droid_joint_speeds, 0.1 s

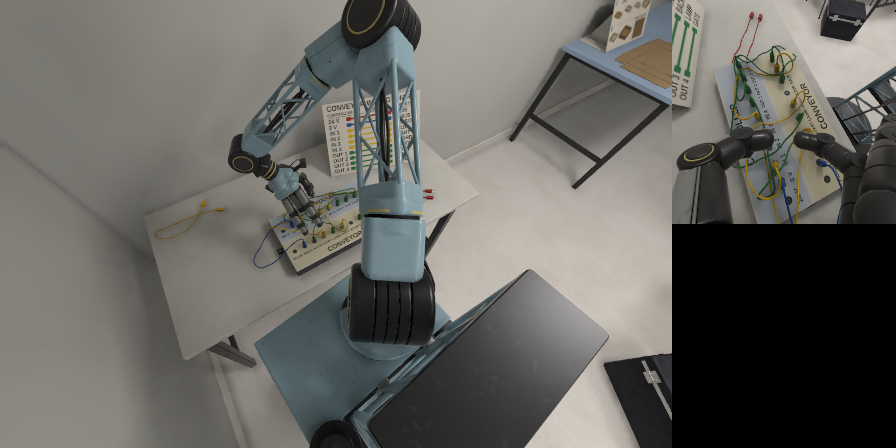R joints 41 57 53 119 -68 84 -92, 516 -131 188, -37 -51 -78, -85 52 6, 23, tips 0 -24 158, 30 123 158, 0 22 160, -30 124 157. Torso joints 633. Base. Head -37 58. Camera -5 161 971, 43 -32 -85, -60 -80 0

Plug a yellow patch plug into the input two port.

[-0.03, 0.13, 0.20, -0.47, 0.39, -0.17, 0.27, 0.85, 0.000, 0.000, 0.000, 0.000, 0.000, 0.000, 0.000, 0.000, 0.000, 0.000, 0.000, 0.000, 0.000, 0.000, 0.000, 0.00, 0.00, 0.00]
